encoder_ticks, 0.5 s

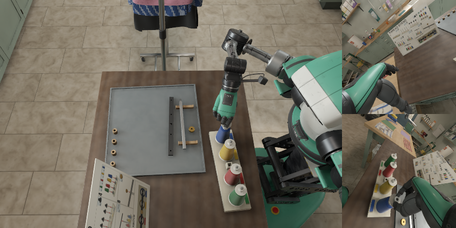R joints 108 49 -59 117 103 -81 9, 434 -55 161, -2 2 -100, 44 90 1, 5, tips 15 32 124, 16 59 125, 7 45 63, -10 43 56, -22 42 51. L joints 111 79 -34 87 82 -115 3, 416 503 294, 0 0 -100, -100 0 0, 96, tips 15 12 123, 21 -106 124, 4 -106 125, -13 -107 122, -28 -104 102. Torso joints 143. Base. Camera 730 469 1109, -9 -53 -84, -98 18 -1
3272,2602,1377,3380,3221,1128,2150,5,15,32,124,16,59,125,7,45,63,-10,43,56,-22,42,51,3313,2945,1664,3035,2980,737,2082,96,15,12,123,21,-106,124,4,-106,125,-13,-107,122,-28,-104,102,143,0,0,2048

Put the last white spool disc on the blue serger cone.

3244,2618,1369,3407,3201,1151,2149,0,16,39,122,17,52,123,7,45,63,-11,42,56,-21,41,52,3313,2945,1664,3035,2980,737,2082,96,15,12,123,21,-106,124,4,-106,125,-13,-107,122,-28,-104,102,143,0,0,2048
